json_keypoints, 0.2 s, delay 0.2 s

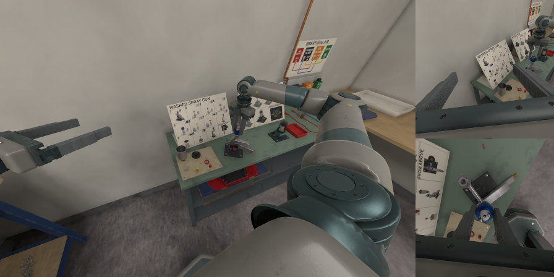R 505 -551 179, 0 1 -100, -100 0 0, 39. L 582 36 436, 50 -82 -28, -84 -53 6, 128. Camera 121 -51 688, 58 -44 -68, -60 -80 0
{"right": {"points": [504.9, -552.7, 299.4, 534.8, -551.5, 179.5, 475.6, -551.5, 179.3]}, "left": {"points": [522.0, 134.8, 469.2, 519.4, -3.1, 439.6, 644.4, 75.8, 431.4]}}

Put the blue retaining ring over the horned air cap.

{"right": {"points": [506.5, -552.9, 298.0, 522.0, -570.4, 177.7, 489.6, -533.4, 178.2]}, "left": {"points": [522.1, 134.8, 468.9, 519.6, -3.1, 439.5, 644.5, 75.9, 431.4]}}
